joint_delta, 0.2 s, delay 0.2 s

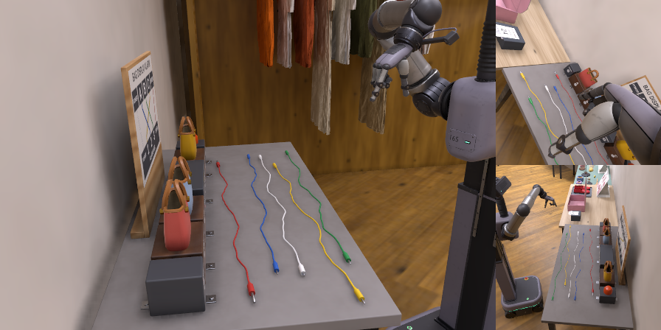R joints 148 21 73 98 108 79 -108, 441 43 368, 0 0 -100, 100 0 0, 60, tips 13 -11 103, 13 88 104, 5 37 66, -8 34 60. Torso joints 766. Base. Camera 1125 775 562, -38 -86 -35, -91 42 -4

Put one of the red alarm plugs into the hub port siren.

R484508482513478474530484t500511498i499487493m500500497r500500495
